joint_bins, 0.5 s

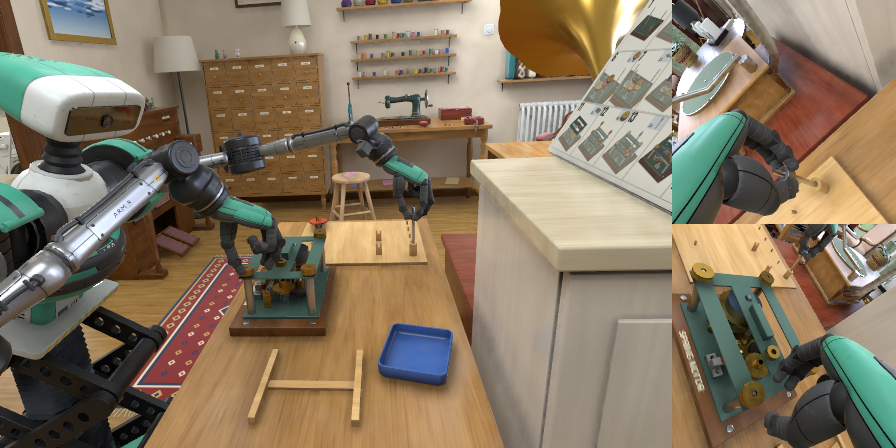R joints 98 59 -59 127 82 -78 29, 487 -110 129, 1 1 -100, 79 61 1, 31, tips 15 24 124, 24 70 125, 6 70 125, -10 40 66, -22 39 60. L joints 112 27 -80 51 76 -64 15, 781 189 109, 3 0 -100, -98 19 -3, 7, tips 13 -35 124, 23 -55 125, 5 -59 126, -11 -43 56, -22 -42 51. Torso joints 114. Base. Camera 690 -790 435, -8 94 -33, 100 7 -6

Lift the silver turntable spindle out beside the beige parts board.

128 128 128 128 128 128 128 82 128 128 128 128 128 128 128 128 128 128 128 128 128 128 128 127 129 128 130 127 129 129 0 129 133 130 129 126 128 128 125 130 128 128 128 128 128 128 128 128 128 128
